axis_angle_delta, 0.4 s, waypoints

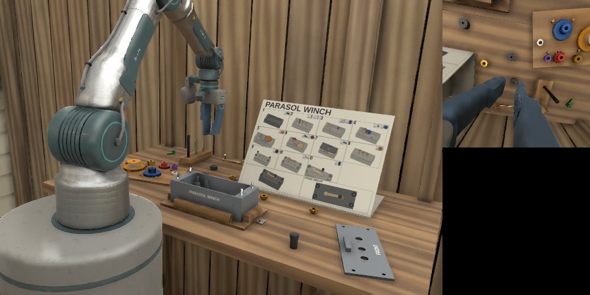R 581 217 148, 0 -1 -100, -9 100 -1, 22. Base. Camera -350 -740 465, 70 67 -27, 70 -72 4

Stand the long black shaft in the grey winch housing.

position: 1.7 11.9 -0.9; rotation: 0.31 -0.30 0.90 1.5
base: 0.0 0.0 0.0
